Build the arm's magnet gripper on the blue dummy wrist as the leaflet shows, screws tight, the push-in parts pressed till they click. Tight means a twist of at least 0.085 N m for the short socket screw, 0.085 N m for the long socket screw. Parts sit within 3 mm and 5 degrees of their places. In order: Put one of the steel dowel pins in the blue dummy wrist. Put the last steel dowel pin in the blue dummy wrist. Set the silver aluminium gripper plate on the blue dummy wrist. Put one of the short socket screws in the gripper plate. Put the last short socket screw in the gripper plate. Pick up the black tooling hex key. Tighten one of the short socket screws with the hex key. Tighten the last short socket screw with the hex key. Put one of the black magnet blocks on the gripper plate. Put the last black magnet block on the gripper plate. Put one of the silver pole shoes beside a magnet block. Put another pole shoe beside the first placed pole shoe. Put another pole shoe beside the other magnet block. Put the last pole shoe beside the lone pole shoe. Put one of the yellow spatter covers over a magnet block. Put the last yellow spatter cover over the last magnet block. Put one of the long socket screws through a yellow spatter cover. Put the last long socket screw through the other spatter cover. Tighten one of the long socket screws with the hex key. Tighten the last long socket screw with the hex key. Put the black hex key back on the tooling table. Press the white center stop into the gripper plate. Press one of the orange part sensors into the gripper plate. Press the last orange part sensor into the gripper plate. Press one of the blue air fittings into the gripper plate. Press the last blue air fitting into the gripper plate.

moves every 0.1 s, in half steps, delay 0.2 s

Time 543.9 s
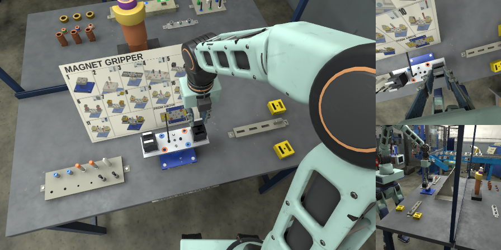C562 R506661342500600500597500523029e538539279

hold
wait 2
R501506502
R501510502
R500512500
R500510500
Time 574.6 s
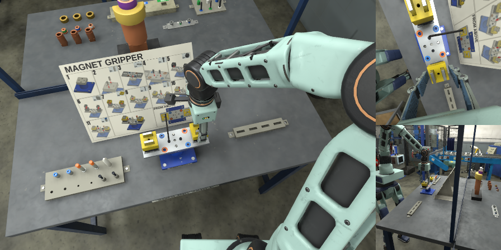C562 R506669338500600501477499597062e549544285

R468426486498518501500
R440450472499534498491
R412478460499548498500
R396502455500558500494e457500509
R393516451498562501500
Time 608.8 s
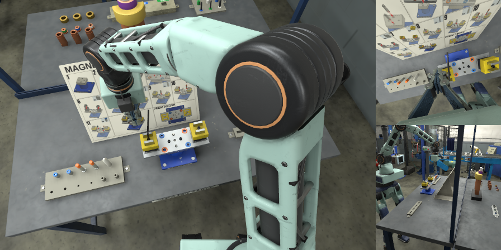C562 R458655338500600500597500522000e519546289

R538512460500518500500
R520524480
R508520494499504498500
hold
R499500498
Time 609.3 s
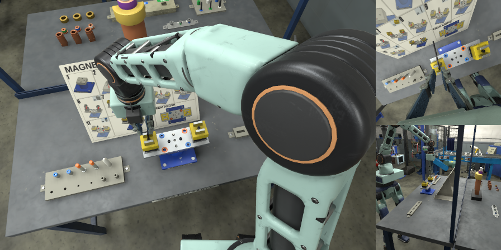C562 R466655330499600501599501511018e523540279

hold
hold
hold
hold
R503510500500504500500
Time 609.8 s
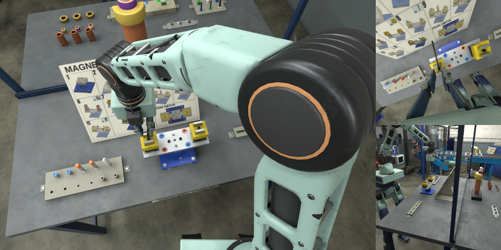C562 R466655330500600501600500510018e523540280

R504522502500506500500
R503526500
R501524502
R500516500
hold
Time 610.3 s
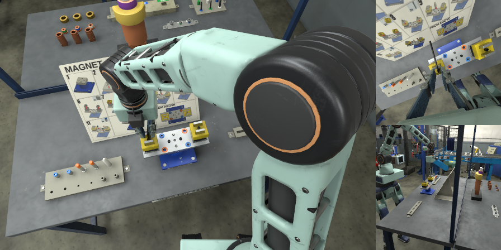C562 R467660330500600500600500507018e522541281

hold
R500498500500502500482
hold
hold
hold
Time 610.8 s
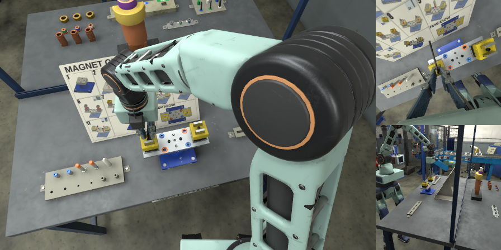C562 R467661330500600501600500506010e522542282

hold
hold
hold
hold
R508482501500498500500
R520462503501498502500
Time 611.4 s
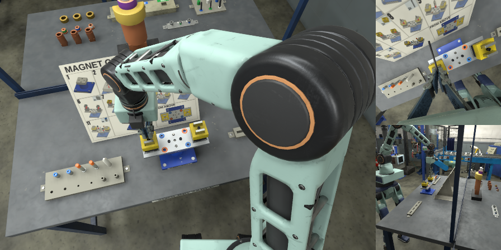C562 R467661330500600501600500506004e522542282

R554456513506494501500
R586466520508490501500
R608478526510486503500
R616488527511486502500
R613502527512486499500
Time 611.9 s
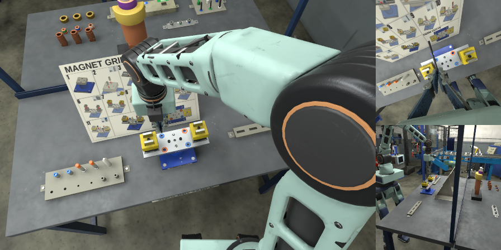C562 R481653333498600505599501512004e528536273

R601514523510488500500
R566526516507492500500
R533530508
R510520503
R500506500
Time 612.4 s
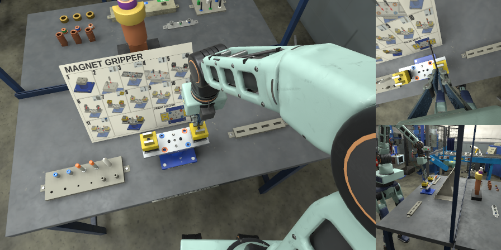C562 R506656338496599514597501523004e535533264

hold
hold
R500500500
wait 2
R500506500
R500512500
R500514500
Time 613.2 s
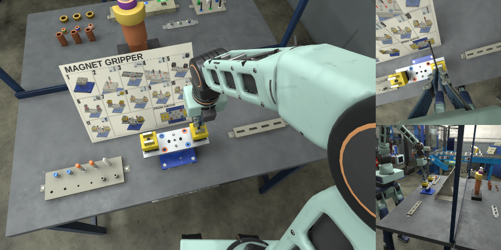C562 R507657338497599514597500523004e535533265

R500512500
hold
hold
hold
R499502498500500500514
R499502498500500500511
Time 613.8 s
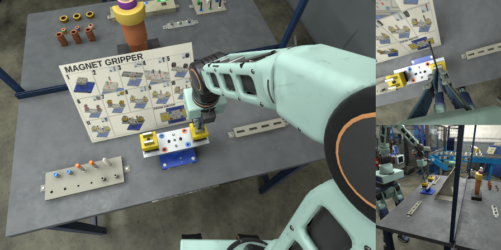C562 R507660338497599514597500523004e535534267

R500502500
hold
hold
hold
R500482500
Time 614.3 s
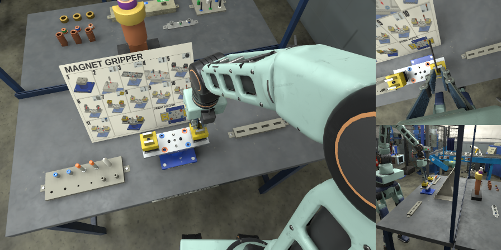C562 R507660338497599514597500523017e535534267

R498466501500500500495
R489460508496498498500
R475468520490500497484e506508525
R460488534485500496500
R453504541482500496500
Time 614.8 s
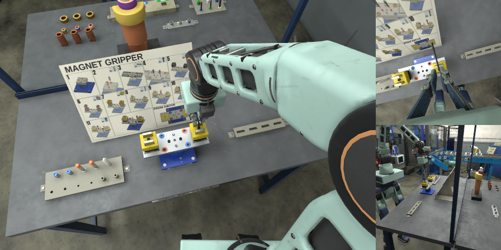C562 R505653339497599512597500523010e535533265

R463518531486500498500
R482524516493500497500
R497516502
R499504498501500502500
hold
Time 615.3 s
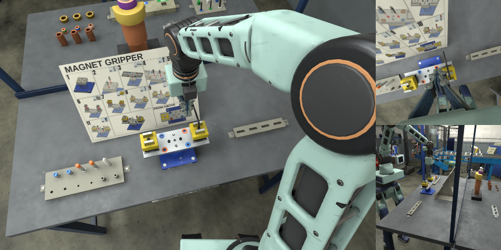C562 R497656347501600500597499523000e535540282

R500500500
hold
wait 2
R500510500
R500522500
R500526500
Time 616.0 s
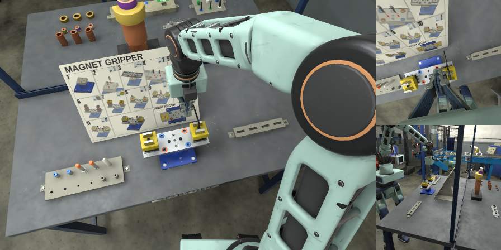C562 R497656347500600501597500523000e535540282

R503522500
R515514514
R532504524
R555500522
R571500510
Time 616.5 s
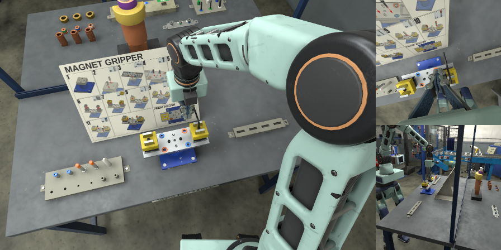C562 R498662348500600501597500523000e535542285

R579500483
R574500452
R549498425
R517500411
R476500416
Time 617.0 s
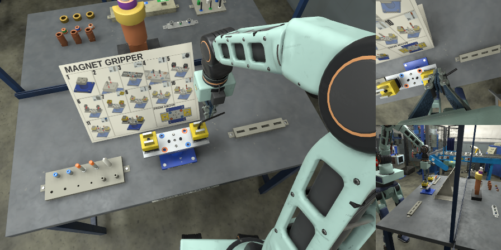C562 R516662346499600501597501523000e541539279

R442500431
R419500463
R410502496
R420502536
R439500566
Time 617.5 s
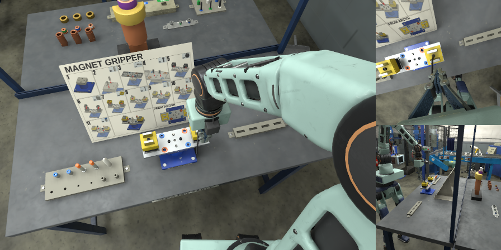C562 R507662326500600502597500523000e536534266

R473500586e504534574
R508502590e516534563
R548500576
R576500551
R588500513
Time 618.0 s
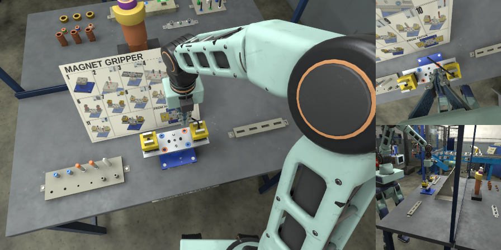C562 R496662344500600500597500523000e535542284

R588500478
R567500442
R540500419
R502500410
R465498417
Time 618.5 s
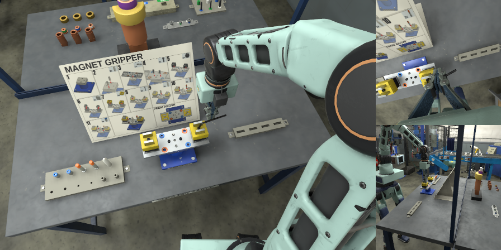C562 R517662344499600501597501523000e542539278

R433500442
R413500472
R411502513
R422502546
R451500575
